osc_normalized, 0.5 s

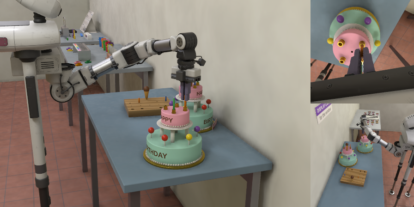R 697 -368 258, 0 0 -100, 56 -83 0, 7. Base. Camera 147 -1759 709, 28 91 -30, 96 -29 0

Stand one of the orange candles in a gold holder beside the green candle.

[0.003, -0.003, -0.046, 0.000, -0.004, 0.001, 1.00, 0.000, 0.000, 0.000]
